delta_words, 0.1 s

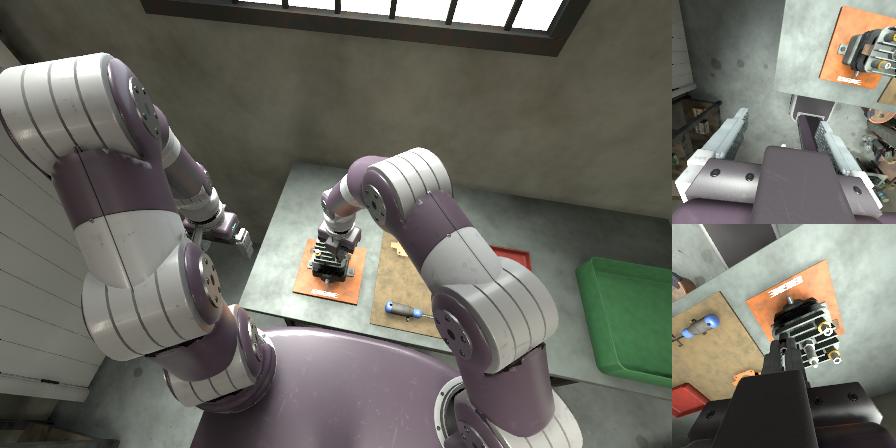R 9 740 392, 0 100 0, -90 0 44, 9. L -249 630 346, 0 100 0, 98 0 -21, 94. Base. Camera 1719, 0 84 55, 100 0 0

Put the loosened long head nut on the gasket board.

R up 2 ccw 29 close 9 L right 0 tipaway 0 B500500500
